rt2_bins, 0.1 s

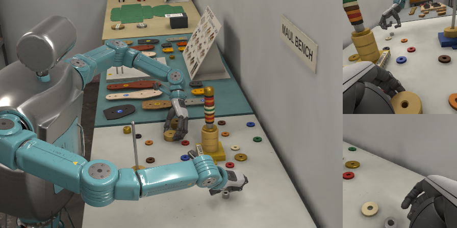R 675 -15 29, -23 44 -87, 87 49 2, 24, tips 16 20 106, 17 73 107, 6 43 74. L 419 342 20, -33 -37 -87, -75 66 0, 50, tips 15 -13 125, 22 -78 126, 4 -78 125. Base. Camera 844 -1277 902, -23 87 -43, 97 23 -5

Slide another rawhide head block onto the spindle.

0 128 128 128 128 128 128 192 128 128 128 128 128 128 128 128 128 128 128 129 128 128 128 168 129 123 126 128 131 127 128 129 128 128 128 128
